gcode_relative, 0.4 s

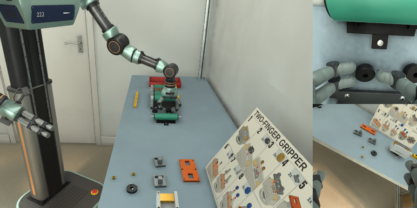R 388 -327 1002, 71 42 -56, 68 -60 41, 126, tips 0 -75 146, 12 74 147, -12 74 147. L 522 357 814, 0 0 -100, -89 -45 0, 28, tips 0 24 130, 12 -21 130, -12 -20 130. Base. Camera 989 -798 1406, -39 83 -41, 90 44 3

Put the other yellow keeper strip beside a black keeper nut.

T2 G91 G1 X-1.5 Y6.2 Z73.3 A0.0 B0.0 C0.0 S31.7
T2 M100 (thumb) 0.0 -1.1 -0.1
T2 M100 (middle) 0.0 -1.0 0.0
